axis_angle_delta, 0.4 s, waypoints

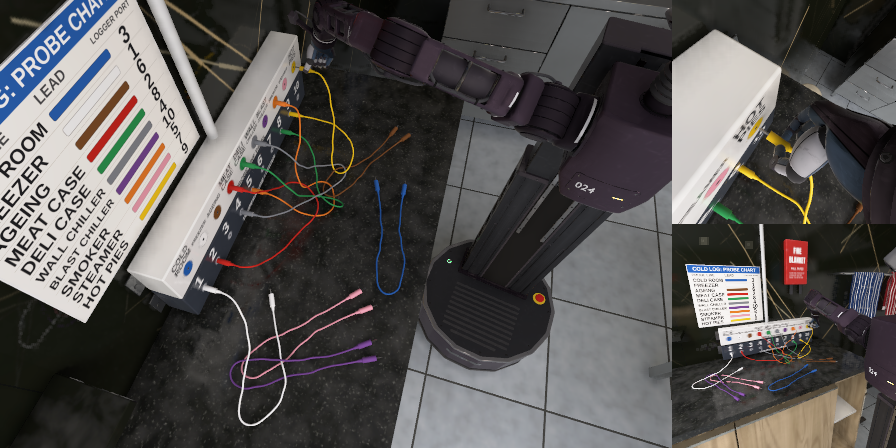R 2 -743 156, 49 -24 -84, -87 -23 -44, 2, tips 16 28 90, 16 47 91, 6 38 53, -8 36 47, -18 35 43. Base. Camera 758 -249 903, -43 -25 -87, -45 89 -3

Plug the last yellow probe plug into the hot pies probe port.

position: 0.1 -0.8 0.1; rotation: -0.46 0.19 0.87 0.2; gripper: 0.0; thumb: 0.0 0.5 -0.2; index: 0.1 -0.5 -0.2; middle: 0.0 0.0 0.0; ring: 0.0 -0.1 0.0; little: 0.0 0.0 0.0
base: 0.0 0.0 0.0
